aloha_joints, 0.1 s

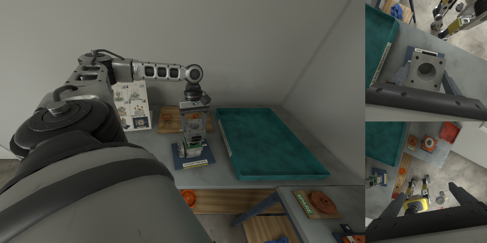R joints 159 38 -122 91 -39 107 -135, 346 -208 541, 0 0 -100, 0 -100 0, 110. L joints 89 81 -95 110 107 -83 -88, 347 326 194, -14 -29 -95, -90 44 0, 74. Torso joints 473. Base. Head 53 42. Camera 91 67 552, 45 59 -67, 80 -60 0
[1.547, 1.407, -1.663, 1.928, 1.859, -1.445, -1.537, 0.67, 2.777, 0.667, -2.122, 1.592, -0.686, 1.865, -2.348, 1.00, 0.473, 0.000, 0.000, 0.000, 0.924, 0.734]

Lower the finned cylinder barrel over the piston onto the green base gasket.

[1.514, 1.404, -1.676, 1.922, 1.842, -1.406, -1.551, 0.59, 2.778, 0.668, -2.122, 1.593, -0.686, 1.864, -2.348, 1.00, 0.473, 0.000, 0.000, 0.000, 0.923, 0.734]
